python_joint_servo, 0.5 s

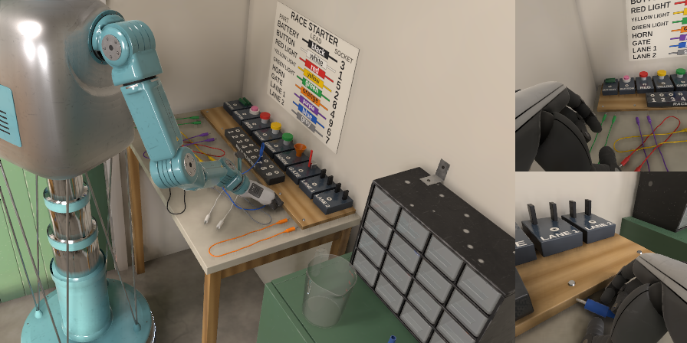R joints -5 27 -13 74 -32 -48 143, 388 -470 -3, 59 0 -81, 0 -100 0, 12, tips 17 28 106, 18 66 108, 7 44 74. L joints 9 24 -15 135 35 -84 43, 382 113 297, -4 -50 -86, -100 8 -1, 12, tips 17 -28 107, 17 -66 108, 6 -44 74. Torso joints 468. Base. Camera -757 -979 994, 73 36 -58, 50 -86 9
right.servo_j([-0.096, 0.475, -0.234, 1.298, -0.554, -0.836, 2.502])
right.gripper.move(0.012)
right.move_thumb(0.017, 0.028, 0.106)
right.move_index(0.018, 0.066, 0.108)
right.move_middle(0.007, 0.044, 0.074)
left.servo_j([0.161, 0.422, -0.269, 2.349, 0.607, -1.458, 0.747])
left.gripper.move(0.012)
left.move_thumb(0.017, -0.028, 0.107)
left.move_index(0.017, -0.066, 0.108)
left.move_middle(0.006, -0.044, 0.074)
torso.move(0.468)
base.move(0.000, 0.000, 0.000)

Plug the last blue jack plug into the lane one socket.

right.servo_j([-0.088, 0.470, -0.235, 1.279, -0.560, -0.827, 2.508])
right.move_thumb(0.017, 0.027, 0.107)
right.move_index(0.018, 0.067, 0.107)
right.move_middle(0.006, 0.043, 0.075)
left.servo_j([0.164, 0.420, -0.271, 2.346, 0.606, -1.460, 0.748])
